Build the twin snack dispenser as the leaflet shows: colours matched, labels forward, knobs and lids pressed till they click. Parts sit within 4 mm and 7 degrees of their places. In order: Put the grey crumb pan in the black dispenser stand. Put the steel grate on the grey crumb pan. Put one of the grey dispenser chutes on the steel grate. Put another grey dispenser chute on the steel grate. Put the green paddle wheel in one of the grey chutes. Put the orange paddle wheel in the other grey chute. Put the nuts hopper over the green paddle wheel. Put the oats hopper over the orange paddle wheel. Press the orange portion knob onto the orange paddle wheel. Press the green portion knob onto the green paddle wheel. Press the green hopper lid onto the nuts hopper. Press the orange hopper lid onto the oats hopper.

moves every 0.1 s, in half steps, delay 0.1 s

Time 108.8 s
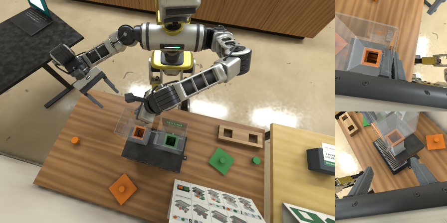C568 R439644323555571456438500421078e384662384 L468644309444582514526501597003e559606340

L500514500
hold
hold
hold
L501502499500500500521
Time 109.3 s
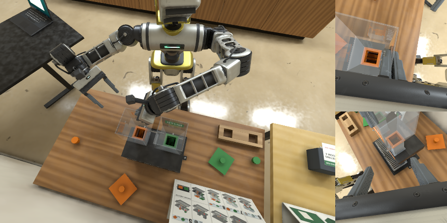C568 R439643323555571456438499421078e384662384 L468647309444582514526501597003e559607340

hold
hold
hold
L504490499
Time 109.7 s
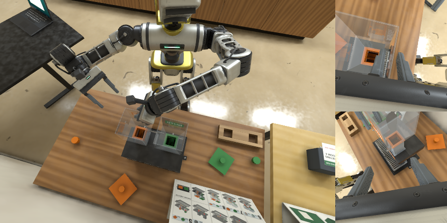C568 R439644323555571456438500421078e384662384 L468647309444582514526501597024e560607340

L514476497
L525460494
L534448491
L538444490
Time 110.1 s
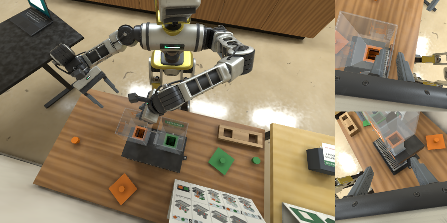C568 R439643323555571456438500421078e384662384 L472641308444582514526501597024e561605341

L535448490
L525464494
L511482497
hold
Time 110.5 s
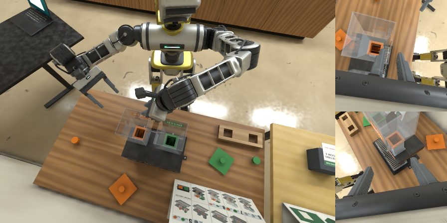C568 R439643323555571456438499421078e384662384 L478632306444582514526501597024e564602342

hold
hold
R482518487500514500500
R463540475500530500500
R446560466503542500500
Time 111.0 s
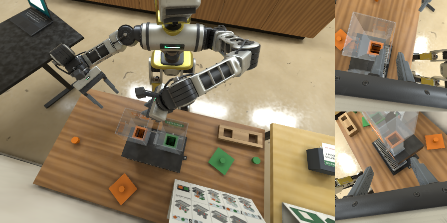C568 R439644323555571456438499422078e384662385 L478631306444582514526501597024e564602342

R433568462504548501497
R428574462504552501500
R426576463503552503497e501530541
R426576469503550503500e507532533
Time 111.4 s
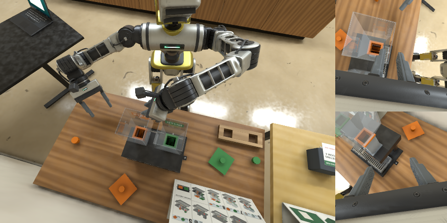C568 R425659314536572441414501449075e382667396 L478631306444582514526501597024e564602342

R425576473501550501500
R424576478501550501500
R422576482501548501496
R422576485500548503500
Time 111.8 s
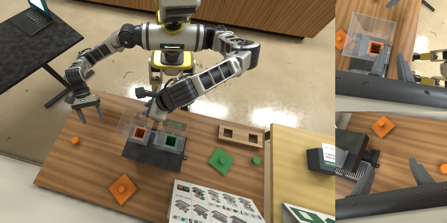C568 R411673309515573433402501479072e384674403 L478631306444582514526501597024e564602342

R424576489499546501500
R425576493499544501500
R424576497497542503500
R424578500496542501500
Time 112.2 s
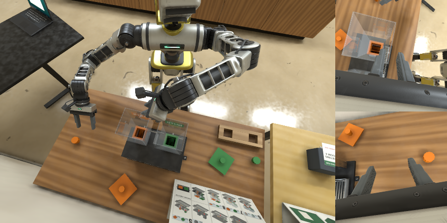C568 R392691306488573433401500517068e387680408 L478632306444582514526501597024e564602342

R424578503497542500500
R425576504497540500500
R428574504497538500500
R438566506499532501500
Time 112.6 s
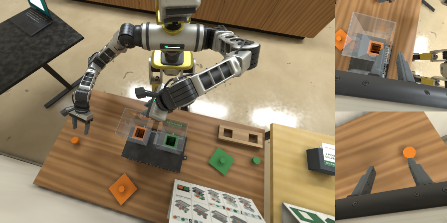C568 R378705306470571437409500542068e392688410 L478632306444582514526501597024e564602342

R452550506499526501500
R472528503
R490510501500504500500
hold
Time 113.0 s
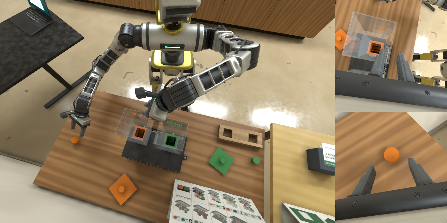C568 R365718307457570444421500561068e396692409 L478632306444582514526501597024e564602342

hold
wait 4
R499500501
hold
hold
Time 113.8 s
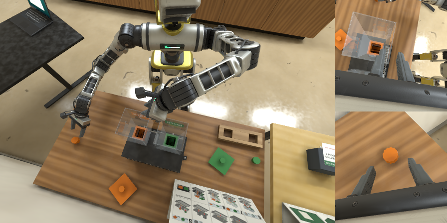C568 R365718308457570444421500561068e396692409 L478632306444582514526501597024e564602342

hold
R493514487
R484530476500502500500
R480538469
R479538468
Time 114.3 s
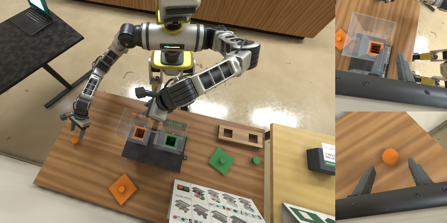C568 R363721305456571444421500562068e397693407 L478632306444582514526501597024e564602342

R479536470
R482532476
R484524482
R490516487
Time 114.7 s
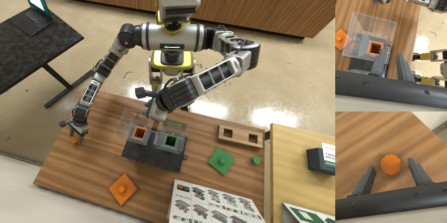C568 R359729299456571444421500562068e399694400 L478632306444582514526501597024e564602342

R496508493
hold
hold
R500500500500500500461
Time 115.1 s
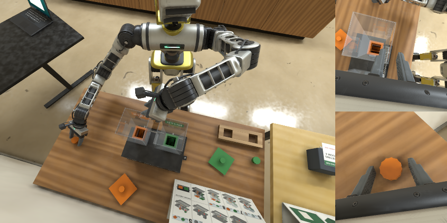C568 R357731297456571444421500562068e400694398 L478631306444582514526501597024e564602342

hold
hold
hold
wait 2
R501480501499498501500
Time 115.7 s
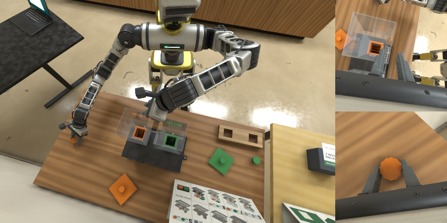C568 R357731297456571444421500562041e400694398 L478632306444582514526501597024e564602342

R508460503497494506500
R527454510497486517500
R547462515494478528500
R562466520489470534500
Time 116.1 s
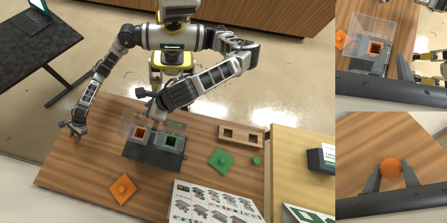C568 R360725298455567441418496558041e398693401 L478632306444582514526501597024e564602342

R571466520486466537500
R576466520485466538500
R581468521483466540500
R583468521483466540500
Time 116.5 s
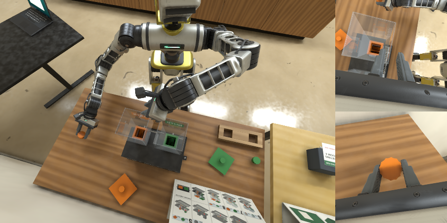C568 R375717302455549425411477539041e399695416 L478632306444582514526501597024e564602342

R588468520482466538500
R591466520482466538500
R595464521482466538500
R600462524483468540500e533510544
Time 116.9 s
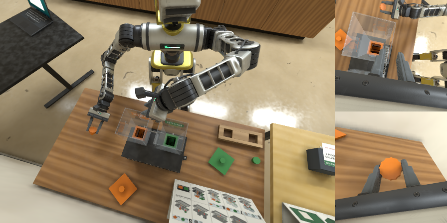C568 R393710307465526410413455521041e405698428 L478632306444582514526501597024e564602342

R606460524485468538500
R606462524485470538500
R608464525485470535500
R609466527483470534500
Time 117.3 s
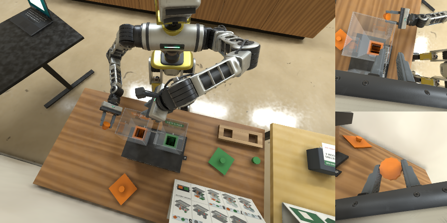C568 R413703311480510402424436509041e412700437 L478632306444582514526501597024e564602342

R608466528485472533500
R608468528483472531500
R610470525483470531500
R613472522482466530500
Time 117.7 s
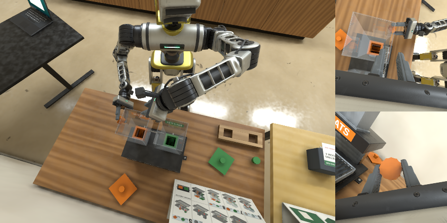C568 R439695318503494400443418503041e421702443 L478631306444582514526501597024e564602342

R612472515480466531500
R603478501480466531500
R590484486482466527500
R569490470483468523500
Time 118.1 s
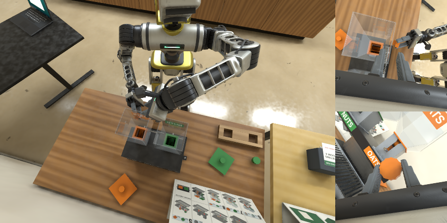C568 R460690321526485404461408504041e426705442 L478631306444582514526501597024e564602343

R548494463487474518500
R525498474494486511500e479504453
Re493500484
hold
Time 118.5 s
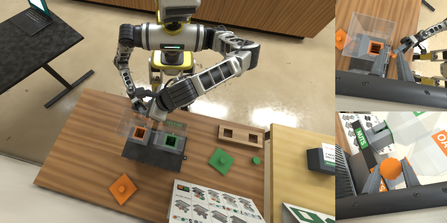C568 R474688315548481414475403507041e420707429 L478632306444582514526501597024e564602342

R497500500500500500500
hold
R499500499
R499500496
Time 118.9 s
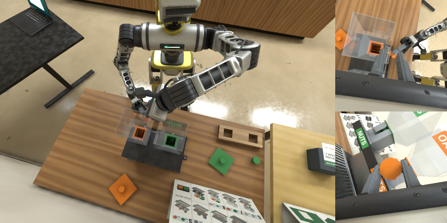C568 R474688315548481414475403507041e420707429 L478632306444582514526501597024e564602342

R497500486
R493500476
R491500469
R491500469
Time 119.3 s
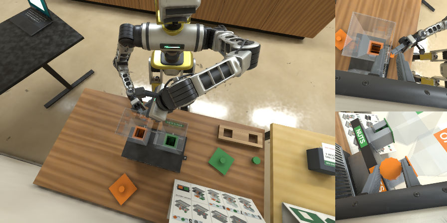C568 R473688313548481414475403507041e420707426 L478632306444582514526501597024e564602342

R493500473
R493500476
R493500479
R490502473
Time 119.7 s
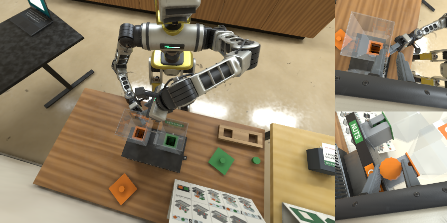C568 R472687307549481415475403507041e418707420 L478631306444582514526501597024e564602342

hold
hold
R493508484
R496508493
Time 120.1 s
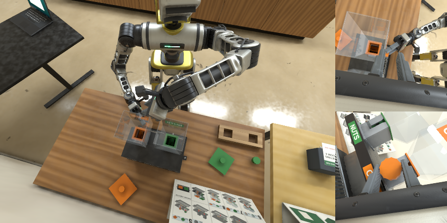C568 R472687307550481415475403507041e417707419 L478631307444582514526501597024e564602343

R497506500
R499504504
R500504506
hold
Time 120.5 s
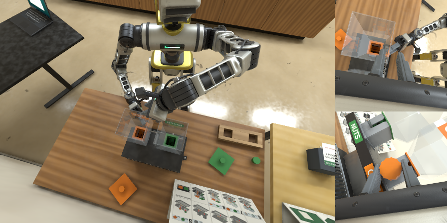C568 R472688307548481415475403507041e418707421 L478632306444582514526501597024e564602342

hold
hold
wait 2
R499502501
R499504501
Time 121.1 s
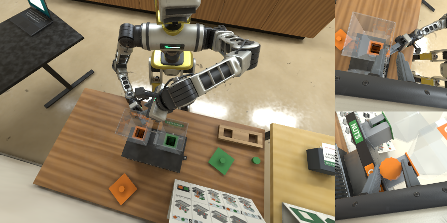C568 R472688308548481414475403508041e419708421 L478632306444582514526501597024e564602342

hold
hold
R499504501501500499522
hold
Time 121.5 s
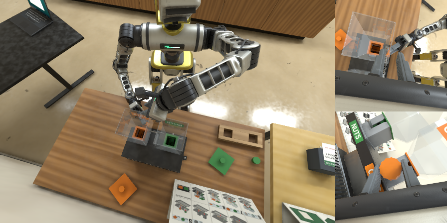C568 R472688308548481414475403508041e419708422 L478631306444582514526501597024e564602342

hold
hold
R500500503
R493502516
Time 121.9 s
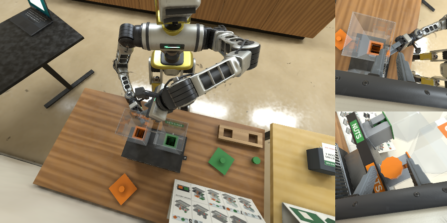C568 R471688308548481414475404507063e420708422 L478632306444582514526501597024e564602342

R483506531
R472510548
R468512558
R469510557
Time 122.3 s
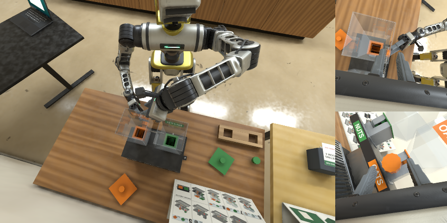C568 R468689314548481414475403507063e424708431 L478632306444582514526501597024e564602342

R472508548
R483506528
hold
hold
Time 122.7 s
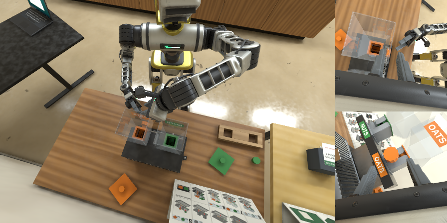C568 R463691324548481414475403507063e430705443 L478631306444582514526501597024e564602342

hold
R500500500
hold
hold
R501498499
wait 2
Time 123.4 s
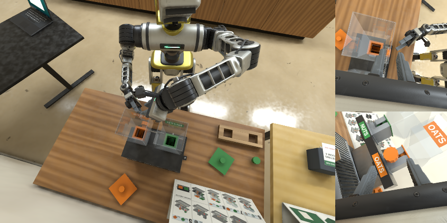C568 R463691324548481414475404507063e430705443 L478632306444582514526501597024e564602342

hold
R484504493504514490500
R467508485507528479500
R453512479513538470500
R445520476520544466500
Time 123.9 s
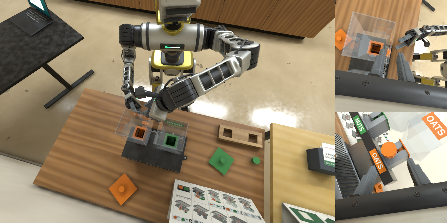C568 R459692323538480410468405508063e435706444 L478632306444582514526501597024e564602342

R441526475527546465500
R438528475531544466500
R433530476535538465500e404492458
R431532476541534465500e409490446
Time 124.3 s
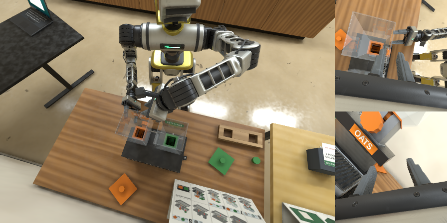C568 R447696317503492400448415505063e432706443 L478631306444582514526501597024e564602342

R432530478545528463500e414486437
R432526480548522463500
R436524490549512462500
R442518502548504460500
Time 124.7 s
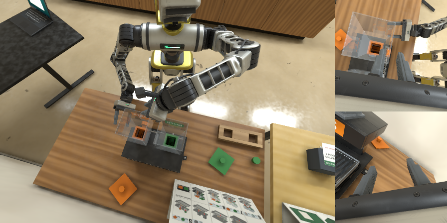C568 R433703313485525404426433494063e413703430 L478632306444582514526501597024e564602342

R451512518544498462500
R458508534540492463500
R468506555535488462500
R476504572531488460500e458414559
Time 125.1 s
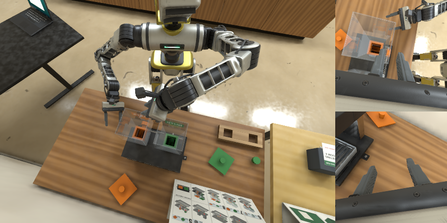C568 R421706316497557418412460475063e394688426 L478632306444582514526501597024e564602342

R482506589527486465500e502454583
R483510599521484467500e528478596
R483512593514484475500e541492583
R486512574511486483500e544512561
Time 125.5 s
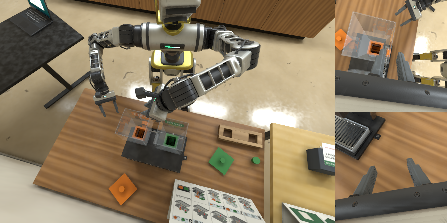C568 R417707334522570432409490461063e391675442 L478632306444582514526501597024e564602342

R493510541506492492500e533518532
R499506516
R500504503501500499500
hold
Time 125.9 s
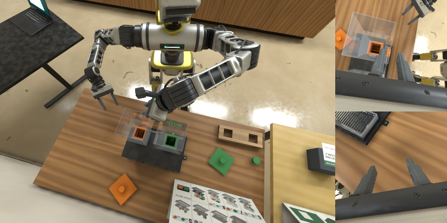C568 R415708344532571437411499454063e398677450 L478632306444582514526501597024e564602342

hold
B500500501
B504500511
B512500528
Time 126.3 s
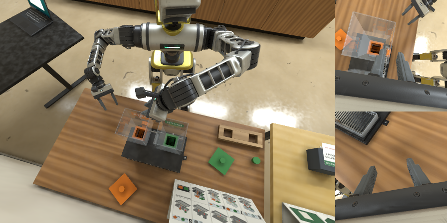C568 R415708343532571437411500454063e397677450 L479631306444582514525501597024e564602343

B520501546
R501500496 L503502494 B524501556
B524501556
L501500501 B520501546
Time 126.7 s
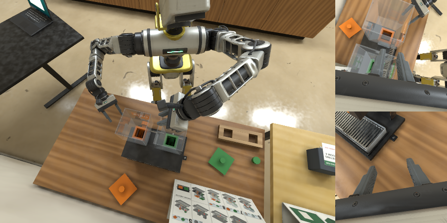C568 R427708323541571442418500442063e395677430 L495632295443582506512501599024e573602343

B513501529
R500500503
R499500504 L496498504
R497500503
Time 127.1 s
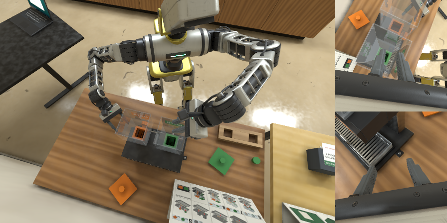C568 R435708313545571445423500437063e395677413 L504632290442582502505501600024e581602343

L499500499
hold
hold
hold
L527500504499500516500
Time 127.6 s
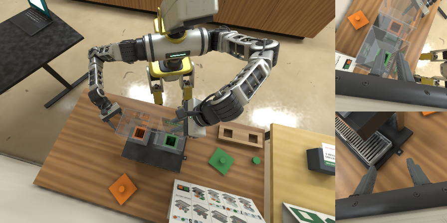C568 R434708314544571445423500437063e395677414 L504632290442582502505501600024e580602343

L557502506496500533500
L583506504494496545500
L591514503494490551506
L592522498494480554500
